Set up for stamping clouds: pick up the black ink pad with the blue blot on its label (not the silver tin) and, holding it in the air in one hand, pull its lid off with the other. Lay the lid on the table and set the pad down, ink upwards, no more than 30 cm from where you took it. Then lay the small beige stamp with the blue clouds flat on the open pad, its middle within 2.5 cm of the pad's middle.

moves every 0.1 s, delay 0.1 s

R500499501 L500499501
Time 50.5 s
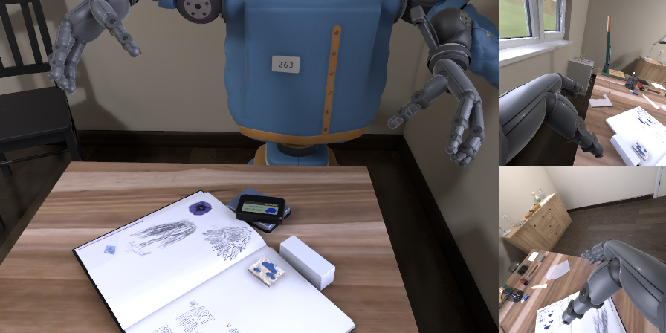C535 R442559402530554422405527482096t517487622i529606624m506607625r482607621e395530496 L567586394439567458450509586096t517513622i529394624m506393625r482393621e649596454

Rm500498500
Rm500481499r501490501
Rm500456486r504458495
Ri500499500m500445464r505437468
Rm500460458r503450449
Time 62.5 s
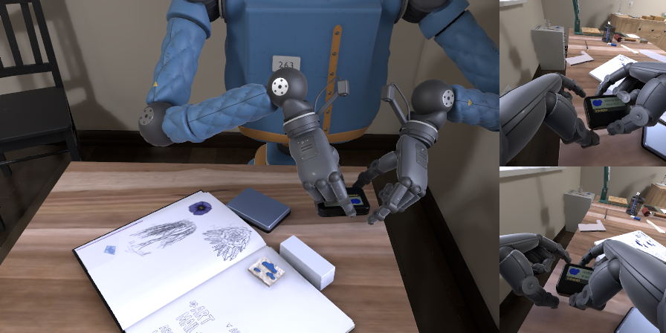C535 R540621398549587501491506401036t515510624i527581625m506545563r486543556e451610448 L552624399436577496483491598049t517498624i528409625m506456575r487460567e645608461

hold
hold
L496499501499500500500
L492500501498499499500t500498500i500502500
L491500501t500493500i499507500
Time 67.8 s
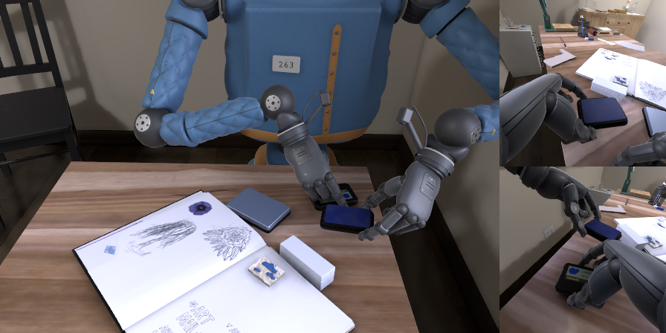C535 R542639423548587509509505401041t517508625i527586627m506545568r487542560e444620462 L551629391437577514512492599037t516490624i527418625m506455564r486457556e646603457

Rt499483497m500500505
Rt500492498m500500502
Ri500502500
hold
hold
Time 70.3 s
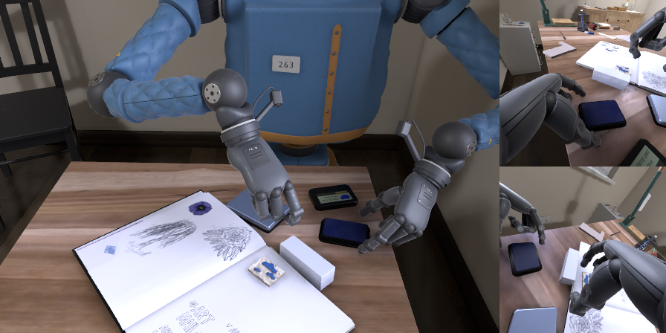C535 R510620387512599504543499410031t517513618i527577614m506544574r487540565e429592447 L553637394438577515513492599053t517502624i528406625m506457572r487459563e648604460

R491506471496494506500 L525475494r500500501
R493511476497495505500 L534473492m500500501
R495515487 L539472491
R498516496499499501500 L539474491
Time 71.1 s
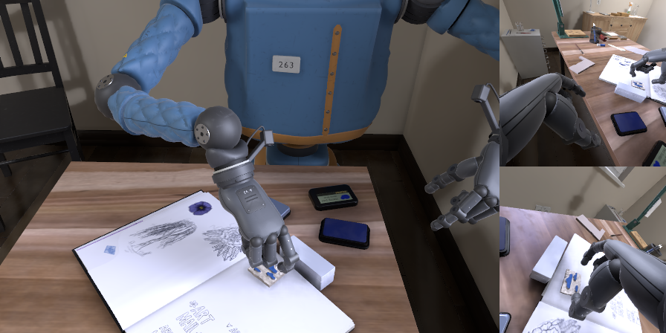C535 R504630371500600499553499415036t517510613i527582615m506544575r487540567e434592444 L579617387437577515513491599053t517501624i528407625m506456575r487460566e662588466

L508493499
hold
R500499501
hold
R500500501
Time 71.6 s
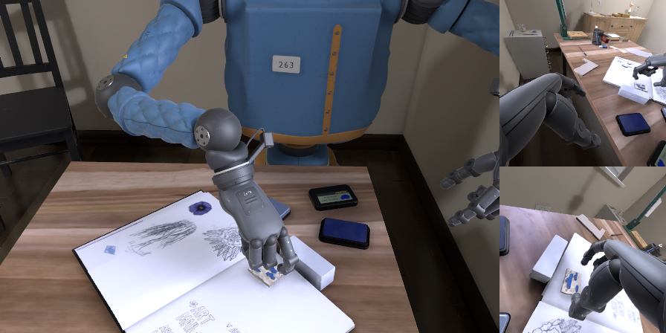C535 R504630371500600499553499415036t517510613i527582615m506544575r487540567e434592444 L584614386437577515513491599053t517501624i528407625m506456575r487460566e663586466

R499503501
R500507501
R500509501
R500509501500501499500
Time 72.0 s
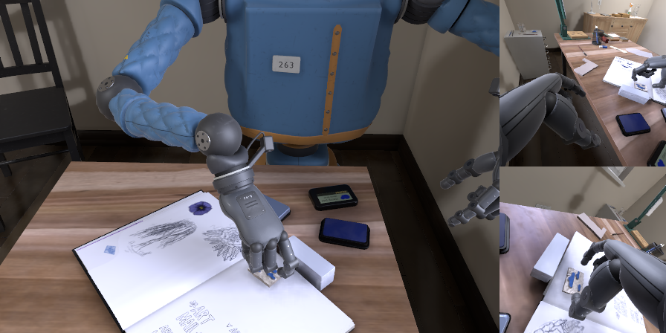C535 R505633371500600499553499415036t517510613i527582615m506544575r487540567e434593444 L584614386438577515513491599053t517501624i528407625m506456575r487460566e663586466

R499508501
R499506502
R499504502
R500503501t500503496i500497496
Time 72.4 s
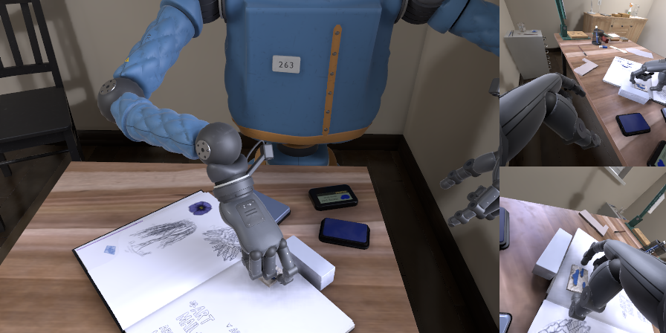C535 R504636371501600499552499415036t517510613i527582615m506544575r487540567e434595445 L584614386438577515513491599053t517501624i528407625m506456575r487460566e663586466

R500503500t500508494i499492494
R500502501t500512495i499489495
R500502501t500501500i500501500
R499502501t501505498i500495498m500500498r500500498
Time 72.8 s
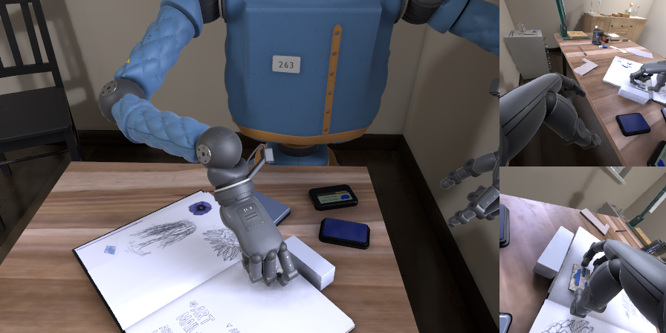C535 R505638371501600499552499415027t517516609i527576610m506544575r487540567e434596445 L584614386438577515513491599053t517501624i528407625m506456575r487460566e663586466

R499503501t501506498i500494498m500500497r500500497
Ri500495498m500500497r500500497
Rm500500497r500500497
Ri500494498m500500497r500500497
R499500501t501507499i500493498m500500497r500500497
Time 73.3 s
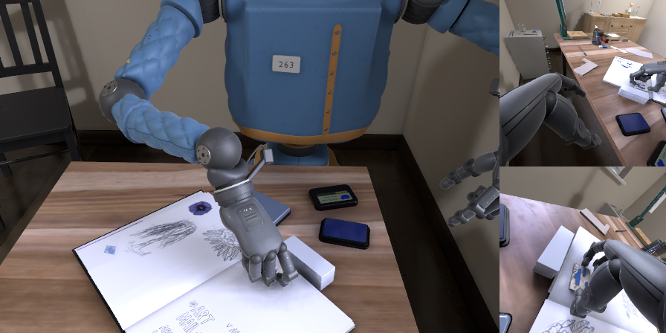C535 R505639371502600499552498415027t517516608i527576609m506544572r487540563e434596445 L584614386438577515513491599053t517501624i528407625m506456575r487460566e663586466

R499497501
R499494501t501508499i500492498m500500497r500500497
R500490501
R500486501m500500497r500501498
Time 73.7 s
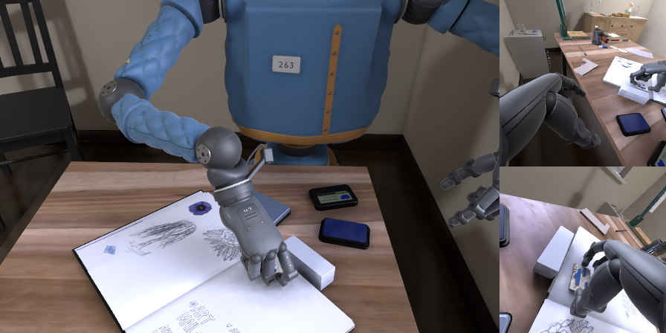C535 R505638371501600500552499415027t517516608i527576609m506544568r487540560e434596445 L584614386437577515513491599053t517501624i528407625m506456575r487460566e663586466

R500484501
R499483501m500501498r500501499
R499483501
R500489501
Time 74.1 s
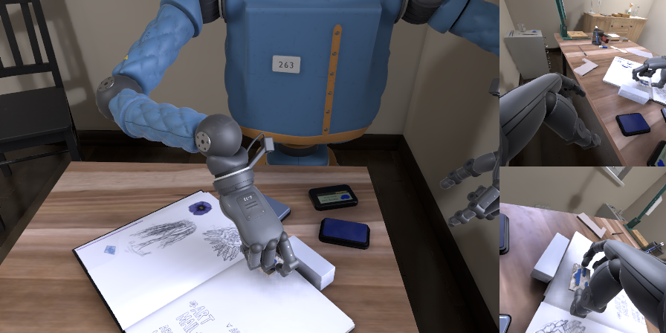C535 R505633371501600499552499415027t517516608i527576609m506544565r487541558e433593444 L584614386437577515513491599053t517501624i528407625m506456575r487460566e663586466

Rm500500499r500501499
hold
R499498501
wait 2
R506492505499499500500
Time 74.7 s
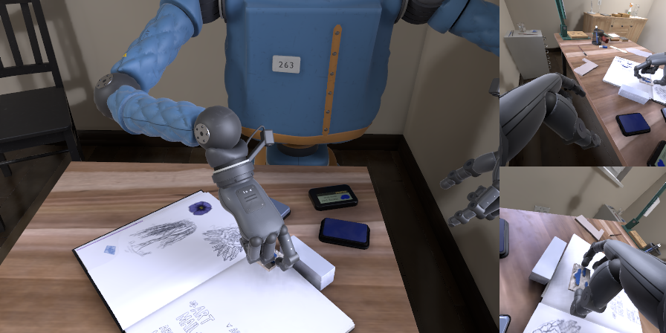C535 R505629371501600499552499415027t517516608i527576609m506545564r486543557e433592444 L584614386438577515513491599053t517501624i528407625m506456575r487460566e663586466

R513485510499497500500
R522483516500496501500
R529486521501495501500e514501493
R534492524500494500500
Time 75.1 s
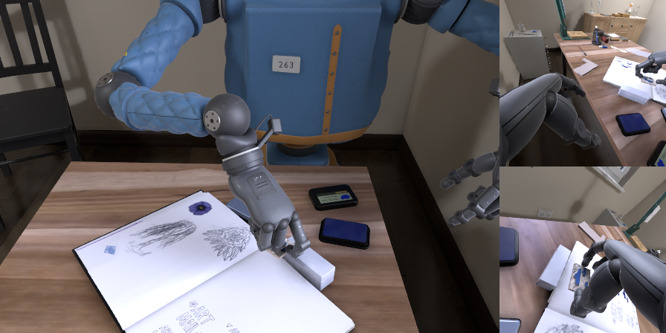C535 R510625375501600499555498417027t517516608i527576609m506545564r486543556e435590442 L584614386438577515513491599053t517501624i528407625m506456575r487460566e663586466

R536497525500493500500
R538499526500493500500
R538499526500493500500
R537502526500493500500
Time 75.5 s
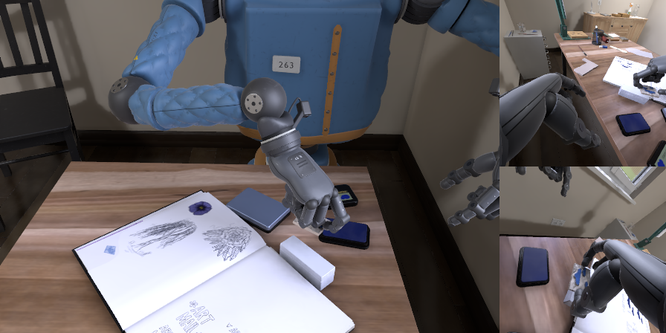C535 R526623385501600499563499423027t517516608i527576609m506545564r486543556e442592439 L584614386438577515513491599053t517501624i528407625m506456575r487460566e663586466

R535506525500493500500
R525515518500495500500
R513522511500497499500e510516505
R504522505
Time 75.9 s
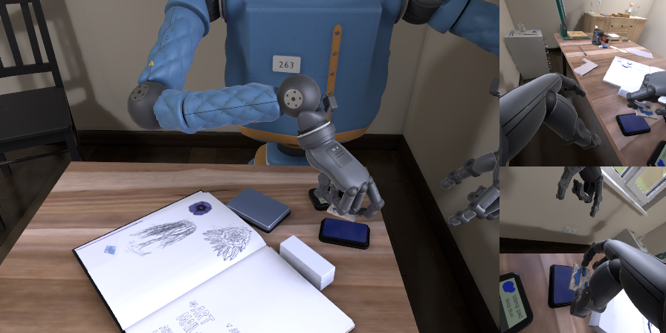C535 R541627395500600499571499429027t517516608i527576609m506545564r486543556e451595437 L584614386437577515513491599053t517501624i528407625m506456575r487460566e663586466

R501518502
R500513501
R499510501
R499506500
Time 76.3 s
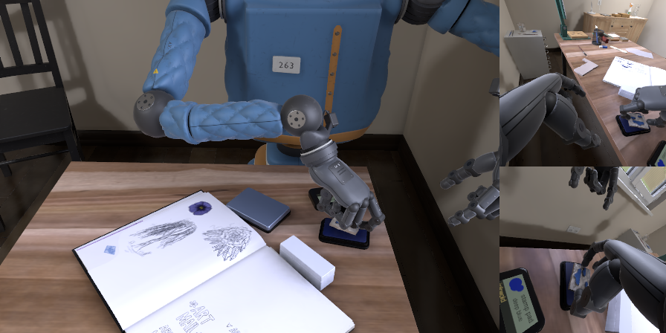C535 R543636396501600499571499430027t517516608i527576609m506545564r486543556e452600440 L584614386437577515513491599053t517501624i528407625m506456575r487460566e663586466

R499504501
R499502501
L499499501
hold
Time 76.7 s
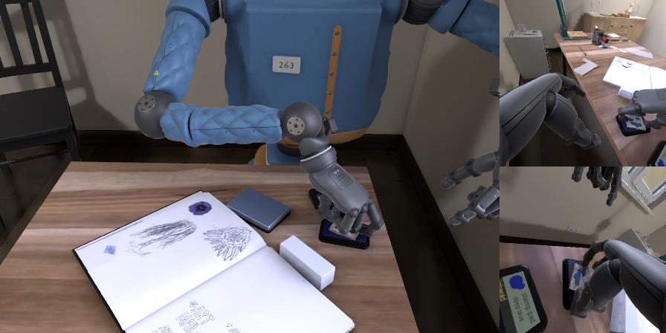C535 R543638396501600499571499430027t517516608i527576609m506545564r486543556e452601441 L584614386437577515513491599053t517501624i528407625m506456575r487460566e663586466

hold
R499498501t501506499i500494499
Rt500502500i500498500
R499496501t500499500i500501500
R499495501t500498500i500502500
R499495501t500497501i500503501
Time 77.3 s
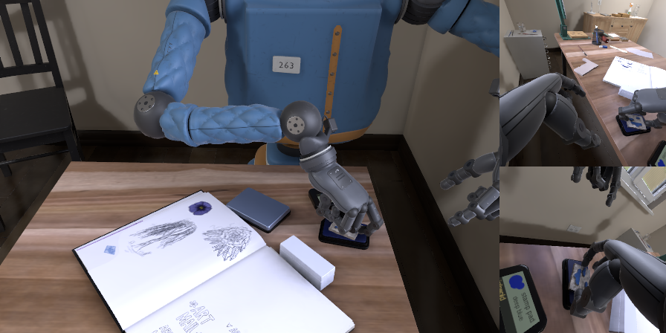C535 R543637396501600499571499430028t517516608i527576609m506545564r486543556e452601440 L584614386437577515513491599053t517501624i528407625m506456575r487460566e663586466

R499495501t500494507i500507507m500499505r500499504
R500491501t500491511i500507510m500500506r500499505
R500487501i500506509m500500506r500499505
R499481501i500503505m500500506r500499505
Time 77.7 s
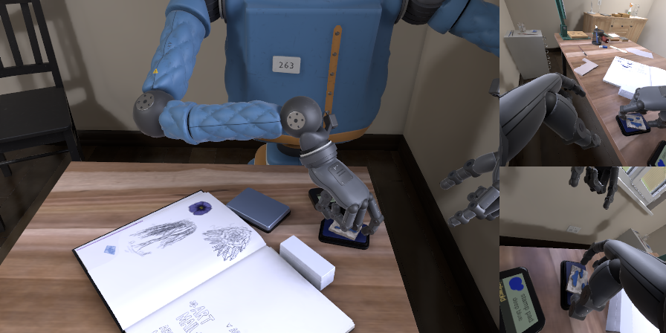C535 R543635396501600499571499430040t517507617i527585618m506544569r487541561e452600440 L584614386437577515513491599053t517501624i528407625m506456575r487460566e663586466

R496476502r500499505
R487472504m500500503
R476469507m500500502e482489501
R466468509r500500501e473489504
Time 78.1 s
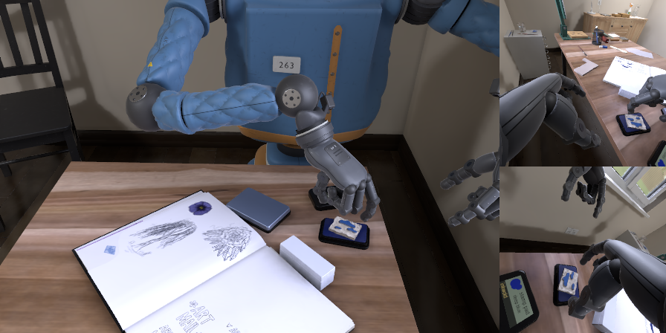C535 R539624397501600499571498430043t517506620i527587621m506544574r487540566e449595438 L584614386437577515513491599053t517501624i528407625m506456575r487460566e663586466

R461470511e468487507
R464474509e471488507
R471478508
R478484506
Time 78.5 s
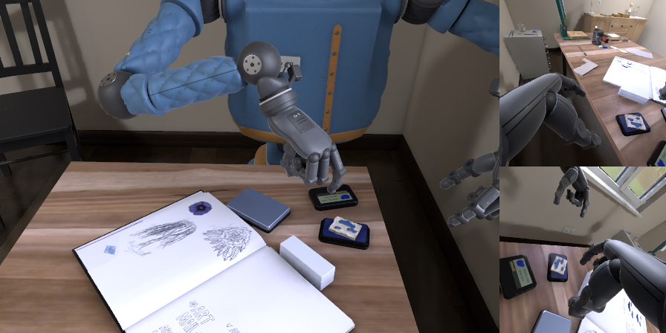C535 R524612401501600499571498430043t517505619i527587621m506544575r487540567e436590441 L584614386437577515513491599053t517501624i528407625m506456575r487460566e663586466

R484488504
R492494503
R497497502
hold
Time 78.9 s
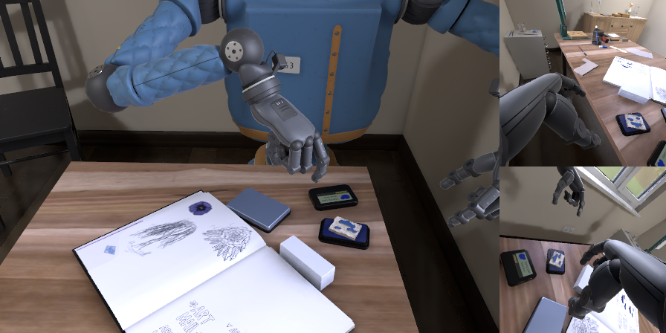C535 R518608402501600499571498430043t517505619i527587621m506544575r487540567e430587443 L584614386438577515513491599053t517501624i528407625m506456575r487460566e663586466

hold
hold
hold
hold
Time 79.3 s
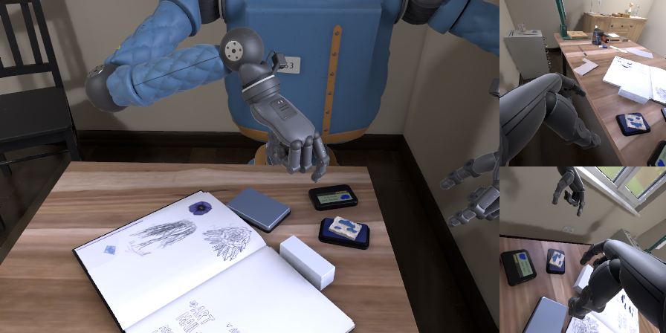C535 R518608402501600499571499430043t517505619i527587621m506544575r487540567e430587443 L584614386438577515513491599053t517501624i528407625m506456575r487460566e663586466

hold
hold
hold
hold
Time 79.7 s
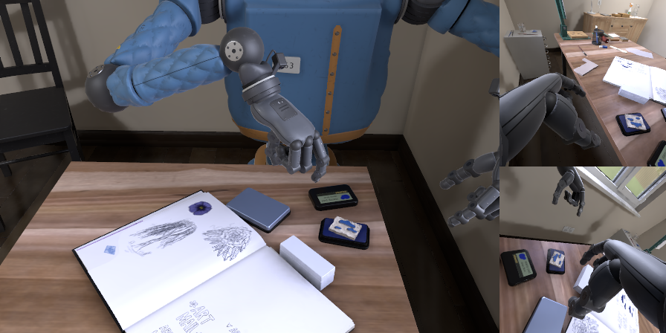C535 R518608402501600499571499430043t517505619i527587621m506544575r487540567e430587443 L584614386438577515513491599053t517501624i528407625m506456575r487460566e663586466

done
